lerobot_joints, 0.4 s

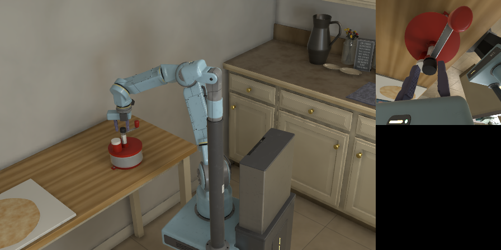R joints 46 33 57 97 -52 79 -126, 548 -60 179, 0 0 -100, -84 -54 -1, 38. Torso joints 503. Base. Camera -697 1260 1222, 49 -71 -50, -84 -54 -5
{"j1.pos": 45.8, "j2.pos": 32.5, "j3.pos": 57.4, "j4.pos": 96.7, "j5.pos": -51.7, "j6.pos": 79.2, "j7.pos": -125.6, "grip.pos": 53, "t1.pos": 503.4, "forward.pos": 0.0, "left.pos": 0.0, "turn_left.pos": 0.0}

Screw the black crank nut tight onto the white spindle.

{"j1.pos": 45.5, "j2.pos": 32.7, "j3.pos": 57.3, "j4.pos": 96.4, "j5.pos": -51.8, "j6.pos": 79.3, "j7.pos": -125.5, "grip.pos": 0, "t1.pos": 503.3, "forward.pos": 0.0, "left.pos": 0.0, "turn_left.pos": 0.0}
